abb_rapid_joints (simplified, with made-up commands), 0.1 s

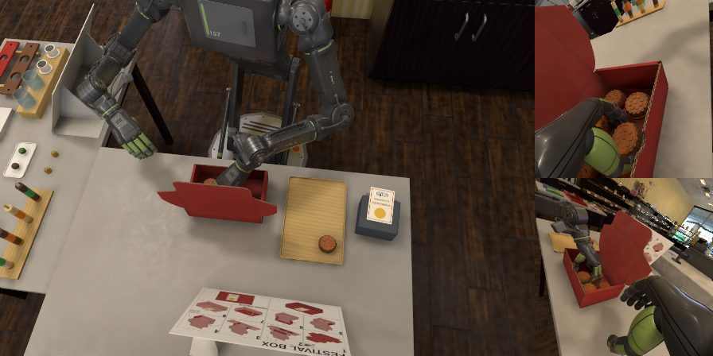R joints 16 40 -7 113 79 -76 -20, 428 -183 955, -3 32 -95, 63 74 23, 57, tips 15 11 124, 21 83 125, 4 83 125, -12 83 121, -27 85 109. L joints 24 29 -44 105 36 -65 11, 438 76 805, -8 -6 -99, -80 60 3, 50, tips 15 -16 124, 24 -80 125, 6 -80 125, -10 -42 56, -22 -42 51. Torso joints 460. Base. Camera 917 401 2011, -41 -16 -90, -29 96 -4
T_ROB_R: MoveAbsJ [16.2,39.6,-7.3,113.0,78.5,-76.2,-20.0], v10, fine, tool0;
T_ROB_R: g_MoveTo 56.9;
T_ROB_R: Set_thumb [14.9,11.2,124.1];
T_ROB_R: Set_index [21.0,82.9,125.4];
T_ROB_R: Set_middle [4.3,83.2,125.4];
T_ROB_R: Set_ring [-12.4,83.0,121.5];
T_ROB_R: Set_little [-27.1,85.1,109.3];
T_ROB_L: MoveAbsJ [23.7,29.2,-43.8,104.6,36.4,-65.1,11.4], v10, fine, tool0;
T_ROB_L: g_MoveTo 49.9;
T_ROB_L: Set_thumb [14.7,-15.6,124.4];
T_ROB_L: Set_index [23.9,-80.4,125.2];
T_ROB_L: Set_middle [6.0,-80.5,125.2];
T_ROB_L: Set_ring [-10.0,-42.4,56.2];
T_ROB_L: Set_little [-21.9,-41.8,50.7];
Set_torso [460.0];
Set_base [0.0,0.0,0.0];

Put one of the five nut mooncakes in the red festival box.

T_ROB_R: g_MoveTo 57.0;
T_ROB_R: Set_thumb [15.0,10.9,124.1];
T_ROB_R: Set_index [21.0,83.1,125.4];
T_ROB_R: Set_middle [4.4,83.4,125.4];
T_ROB_R: Set_ring [-12.4,82.4,121.5];
T_ROB_L: MoveAbsJ [23.5,29.2,-43.8,104.6,36.2,-64.8,11.4], v10, fine, tool0;
T_ROB_L: g_MoveTo 51.1;
T_ROB_L: Set_thumb [14.8,-14.6,124.4];
T_ROB_L: Set_index [23.8,-81.5,125.3];
T_ROB_L: Set_middle [6.0,-81.5,125.3];
T_ROB_L: Set_ring [-10.0,-41.3,56.2];
T_ROB_L: Set_little [-21.4,-41.3,50.9];
Set_base [0.1,0.0,0.0];
